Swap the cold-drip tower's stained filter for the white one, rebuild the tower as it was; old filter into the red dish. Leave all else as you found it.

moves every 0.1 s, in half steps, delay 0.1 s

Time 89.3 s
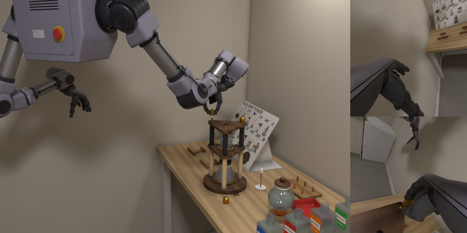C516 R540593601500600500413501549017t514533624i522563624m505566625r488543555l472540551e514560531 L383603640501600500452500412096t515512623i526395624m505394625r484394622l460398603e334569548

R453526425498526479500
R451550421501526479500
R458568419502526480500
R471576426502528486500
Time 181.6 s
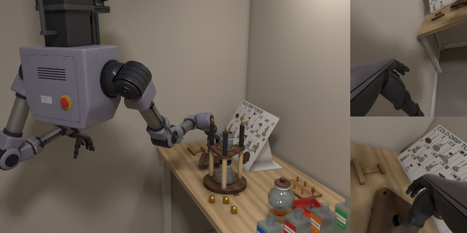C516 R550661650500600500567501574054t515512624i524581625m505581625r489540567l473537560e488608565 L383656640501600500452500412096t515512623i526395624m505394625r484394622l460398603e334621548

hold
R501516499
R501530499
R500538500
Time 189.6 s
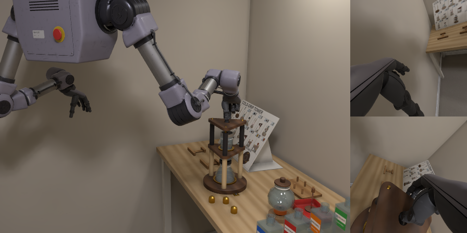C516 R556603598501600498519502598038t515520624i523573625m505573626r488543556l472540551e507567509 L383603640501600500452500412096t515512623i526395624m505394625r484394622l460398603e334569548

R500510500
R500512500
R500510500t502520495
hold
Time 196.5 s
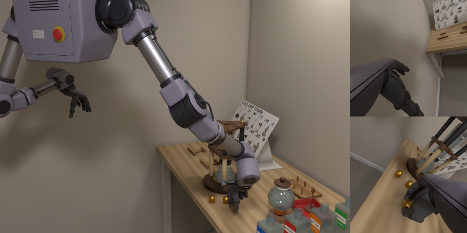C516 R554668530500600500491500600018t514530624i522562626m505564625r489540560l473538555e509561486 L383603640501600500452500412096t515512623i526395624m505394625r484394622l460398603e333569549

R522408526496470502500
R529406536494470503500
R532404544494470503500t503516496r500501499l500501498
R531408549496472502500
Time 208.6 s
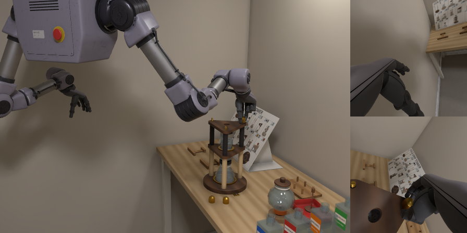C516 R572601595501600498535501594029t515524624i522569625m505569625r489541563l473538557e514562509 L383603640501600500452500412096t515512623i526395624m505394625r484394622l460398603e333569549

R504498498502382504500t500503500i500499500m500498500
R503496500500382503500t500505500i500496500m500496500
R501496501501388501500t500505500m500496500
R500498503500400503500t500505500i500501500m500501500
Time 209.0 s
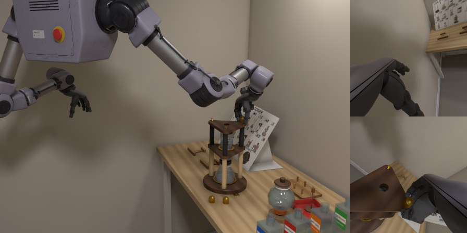C516 R573601594501600499454502589026t515527624i522568625m505568625r489540566l473538559e526552521 L383603640501600500452501412096t515512623i526395624m505394625r484394622l460398603e334569548

R500498500500414503500t500501500i500499500m500499500
R499496501499428501500t501504499i500497500m500497499r500500499l500500499
R499496501499456501500t501511497i499493499m500493498r500500497l500500497
Rt502515495i499492498m500491497
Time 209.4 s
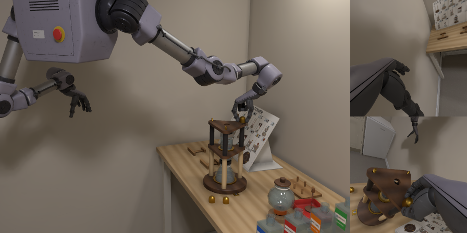C516 R573601594500600501411500545021t515530624i522567625m505567625r489540565l473538559e529539545 L383603640501600500452501412096t515512623i526395624m505394625r484394622l460398603e334569548

Rt501514495i500494498m500494498r500500497
Rt500511497r500500497l500500498
Rt500513496m500493498l500500498
Rt501515496i500494499r500500497l500500498
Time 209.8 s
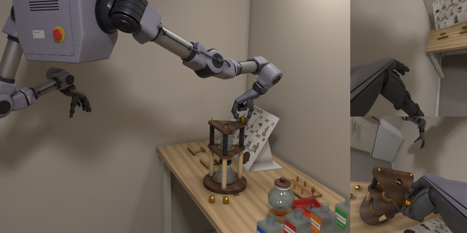C516 R573601594500600500407500538018t515531624i522564625m505565625r489540561l473538556e530535550 L383603640501600500452500412096t515512623i526395624m505394625r484394622l460398603e334569548

R500500500500508500500t501514496l500501498
R500500500500536500500t501515495r500501497l500501498
R500500500499562499500l500501498
R499500499501578499500t501517495i499492498m500491497l500501498
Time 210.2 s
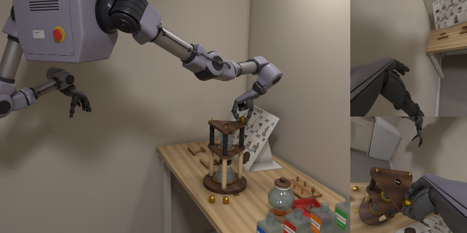C516 R573601594500600500412500547018t515532624i522564625m505565625r489540558l473539553e529539545 L383603640501600500452500412096t515512623i526395624m505394625r484394622l460398603e333569548

R499500501501596499500t502519494i499491497m500490496r500501499
R499500501501608499500t503521493i499490497m500489496l500501499
R499500501503616500500r500501499
R499500501503618500500t503521492r500501499
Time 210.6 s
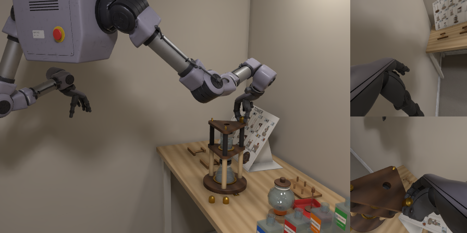C516 R572601594501600498458502591017t514532624i522564625m505565625r488542557l472540551e525552521 L383603640501600500452500412096t515512623i526395624m505394625r484394622l460398603e333569549

R499500504503620500500
R499500504501618499500
R500500503501618499500
R502500504500618497500
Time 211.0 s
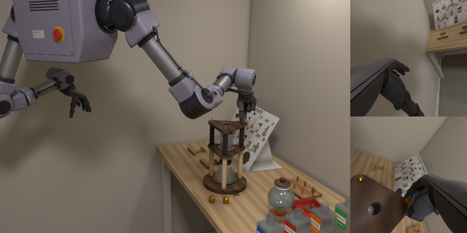C516 R572601595499600499539501592017t515532624i522564625m505565625r488543556l472540551e514562509 L383603640501600500452500412096t515512623i526395624m505394625r484394622l460398603e334569548

R503500503500618497500
R503498503499620499500
R504498501499618499500
R504498501496618499500
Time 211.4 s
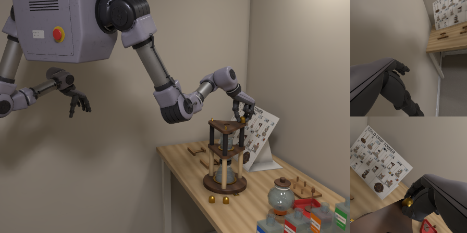C516 R572601595499600501595501532017t515532624i522564625m505565625r488543556l472540551e500570524 L383603640501600500452500412096t515512623i526395624m505394625r484394622l460398603e334569548

R504498501496620499500
R503498500497618500500
R503498500499616499500
R503498500497608500500t502515495i500494498m500493497
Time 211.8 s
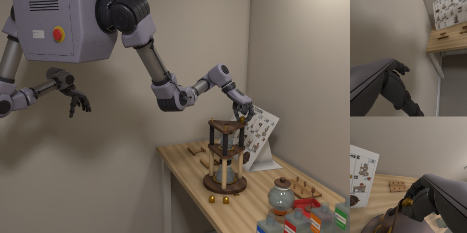C516 R572601596500600501587501452017t515531624i522564625m505564625r488543556l472540551e497564546 L383603640501600500452501412096t515512623i526395624m505394625r484394622l460398603e334569548

R501498499497568500500t500505499i500498499m500498499
R500498497499512499500t500499500i500501500m500501500
R500500497500452500500
R499502499500408500500i500501500m500501500
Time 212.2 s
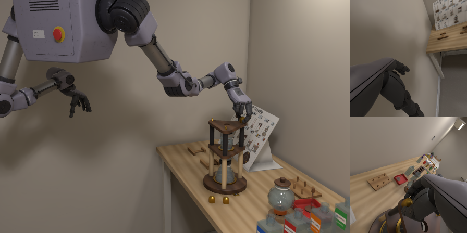C516 R573601595500600500555500417020t515530624i522564625m505565625r488543556l472540551e502555557 L383603640501600500452501412096t515512623i526395624m505394625r484394622l460398603e334569548

R499502499500386500500t500500499i500501500m500501500
R497500497500380500500t500498500i500503500m500503500
R499498499500380500500t500496500i500504500m500504500
R499500499500380500500i500502500m500502500
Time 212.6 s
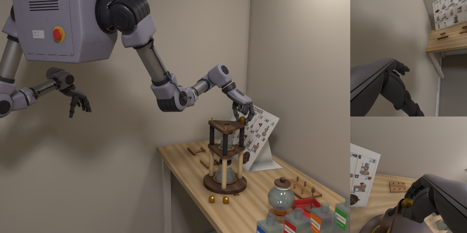C516 R573601595500600500596500473023t515528624i522566625m505567625r488543556l472540551e496567540 L383603640501600500452500412096t515512623i526395624m505394625r484394622l460398603e333569549

R499500499501382501500i500501500r500499502l500499501
R499498499503380500500r500499505l500499504
R499498499503380500500r500499505l500499504
R497500500501382501500r500499506l500499505
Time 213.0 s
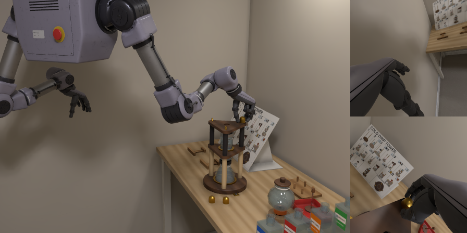C516 R572601595500600499584501554029t515525624i522569625m505569625r488542558l473539552e503569519 L383603640501600500452500412096t515512623i526395624m505394625r484394622l460398603e333569549

R500498500501382501500r500499505l500499504
R501498499503384503500t500499500r500499504l500499504
R501496499503382503500
R503496500500384503500t500501500i500498500m500498500r500500502
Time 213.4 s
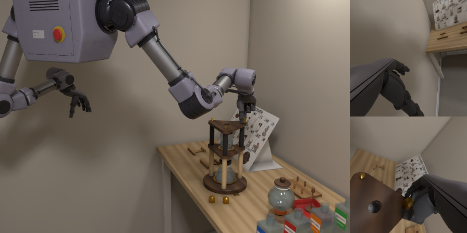C516 R572601594501600498516501599029t515525624i522569625m505569625r489540565l473538558e518559509 L383603640501600500452500412096t515512623i526395624m505394625r484394622l460398603e333569549

R503498500500382503500t500504500i500496500m500495500r500500501
R501498501502386504500i500496500m500495500
R500498500502398504500t500504500i500501500m500500499
R499498501500412503500t500504501i500501500m500501500
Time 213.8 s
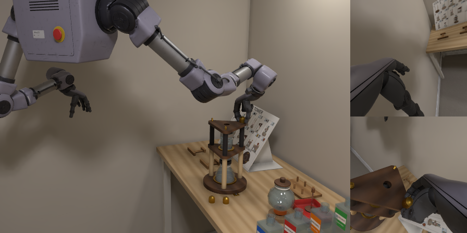C516 R573601594501600499439501579024t515527624i522567626m505566626r489540566l473538559e527550527 L383603640501600500452501412096t515512623i526395624m505394625r484394622l460398603e334569548

R500498500500426500500
R499496501500454500500t500501500i500498500m500498500
R499498501499486499500t501509497i499493499m500494498r500500498l500500498
R499502499499530499500t502518493i499490497m500490496r500500497
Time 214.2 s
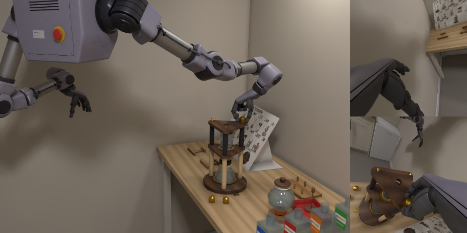C516 R573601594500600501408499539023t515530625i522568626m505567626r489540566l473538559e530536549 L383603640501600500452501412096t515512623i526395624m505394625r484394622l460398603e334569548

R500502500499560499500t502521492i499490497m500490496r500500497l500500497
R499500499500578500500t502521492i499489497m500489496r500500497
R499500499500594500500r500500497l500500498
R497500500501610499500r500500497l500500498
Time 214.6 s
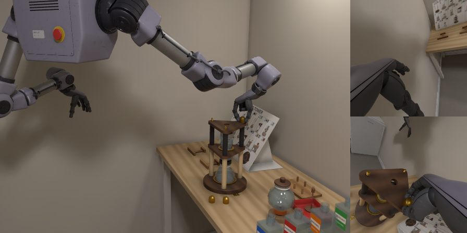C516 R573601594501600499426501567017t515532624i522565625m505565625r489540563l473538556e528546535 L383603640501600500452500412096t515512623i526395624m505394625r484394622l460398603e333569549

R497500503503616500500t503520493r500500497l500500498
R497500503503618500500
R497500503503620500500r500501497l500501498
R497500503503620497500
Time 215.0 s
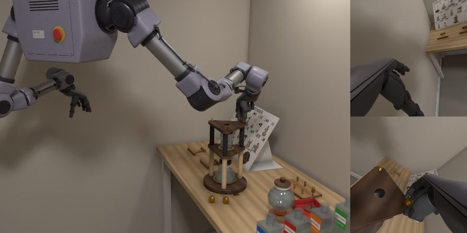C516 R572601594500600498495502600017t515532624i522564625m505564625r489540559l473538554e522557512 L383603640501600500452500412096t515512623i526395624m505394625r484394622l460398603e333569549

R500500503503618497500
R500500503501618499500r500501499l500501498
R502498504501620499500
R503498503500620497500
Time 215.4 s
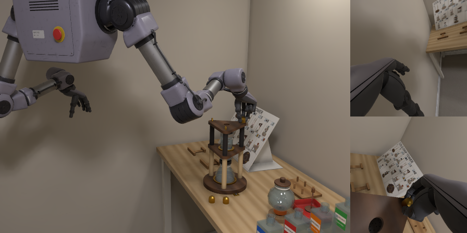C516 R572601595499600500571501571017t515532624i522564625m505564625r488542557l473539552e507567514 L383603640501600500452500412096t515512623i526395624m505394625r484394622l460398603e334569548

R503498503499618499500
R503498503499618499500
R504498501499618499500
R503498500499618499500
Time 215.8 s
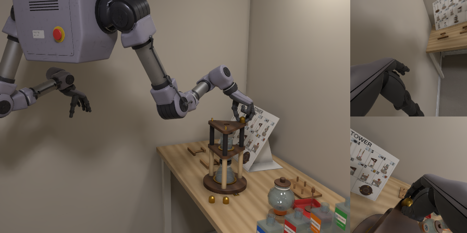C516 R572601595499600501600501493017t515531624i522564625m505564625r488542556l472539551e497569534 L383603640501600500452500412096t515512623i526395624m505394625r484394622l460398603e334569548

R503498500497616500500
R503498500497610500500t502516495i499492498m500493498r500501500l500501500
R501498499497570500500t500506498i500497499m500498499r500501500
R501498499499520499500t500499500i500501500m500501500r500499500l500499500
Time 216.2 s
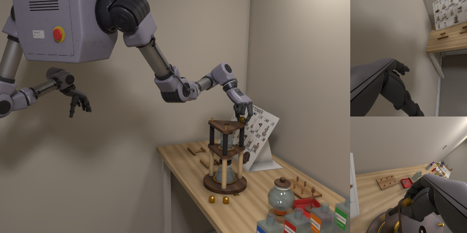C516 R573601595500600501564501423017t515531624i522564625m505564625r488542556l472540551e501558555 L383603640501600500452501412096t515512623i526395624m505394625r484394622l460398603e334569548

R500500500500456500500r500499500l500499500
R500500500500410500500i500501500m500501500
R497502497500386500500t500500499i500501500
R497502497500382500500t500498500i500503500m500503500
